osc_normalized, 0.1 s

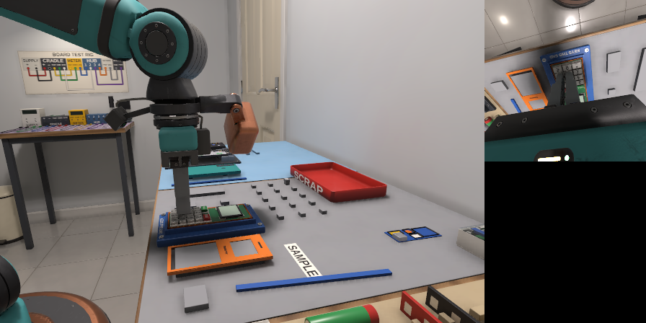R 505 -124 47, 0 0 -100, -11 99 0, 5. Camera 547 -539 211, 12 96 -24, 99 -13 -2

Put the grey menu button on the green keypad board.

[0.103, 0.092, 0.002, 0.000, 0.000, 0.000, 0.53]
